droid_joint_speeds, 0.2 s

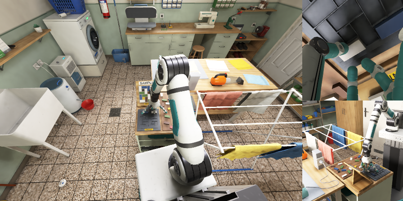R joints -1 44 108 0 28 12, 560 7 47, 0 0 -100, 98 -20 0, 31, tips 0 -24 147, 108 -35 134, 13 19 146, -14 19 146, -108 -35 134. Torso joints 804. Base. Camera 18 169 885, 61 -15 -78, -24 -97 0

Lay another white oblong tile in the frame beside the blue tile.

[0.29, -0.05, -0.15, -0.01, 0.20, -0.20, 0.78, 0.000, 0.000, 0.000, -0.006, 0.002, 0.007, 0.000, 0.000, 0.000, 0.000, 0.000, 0.000, -0.006, -0.001, -0.008, 0.000, 0.000, 0.000, 0.00]
